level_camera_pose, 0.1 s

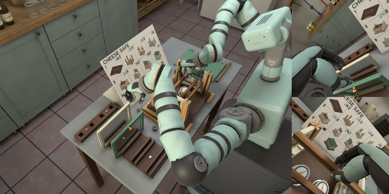R 181 714 748, -3 100 -1, -78 -2 62, 9, tips 13 27 104, 20 49 106, 6 49 105. L -42 639 536, 0 100 0, 93 0 -35, 26, tips 12 -20 105, 20 -59 106, 6 -58 105. Base. Camera 917, 0 76 65, 100 0 0
R545678437497600499422498562009t500500500i500500500m500500500 L489660384500600500593500465026t500500500i500500500m500500500 B500500500

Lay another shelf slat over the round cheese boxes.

R545681437495600498422497562000t501512496i499494498m499494497 L489660384500600500593500464026t500501500
